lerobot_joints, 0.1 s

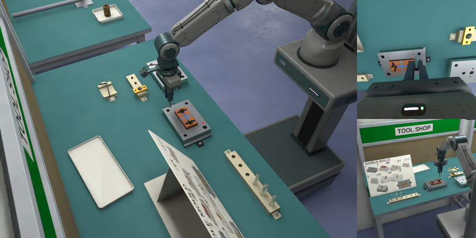R joints 4 53 -3 69 3 57 -11, 700 -60 122, 0 1 -100, 6 -100 -1, 11. Torso joints 557. Base. Camera 1003 726 943, -26 -61 -75, -91 41 -1
{"j1.pos": 4.0, "j2.pos": 53.4, "j3.pos": -2.6, "j4.pos": 69.4, "j5.pos": 2.9, "j6.pos": 57.1, "j7.pos": -10.8, "grip.pos": 10, "t1.pos": 556.7, "forward.pos": 0.0, "left.pos": 0.0, "turn_left.pos": 0.0}

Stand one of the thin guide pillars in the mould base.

{"j1.pos": 5.0, "j2.pos": 55.6, "j3.pos": -2.6, "j4.pos": 68.2, "j5.pos": 2.9, "j6.pos": 56.0, "j7.pos": -11.7, "grip.pos": 0, "t1.pos": 556.9, "forward.pos": 0.2, "left.pos": 0.0, "turn_left.pos": 0.0}
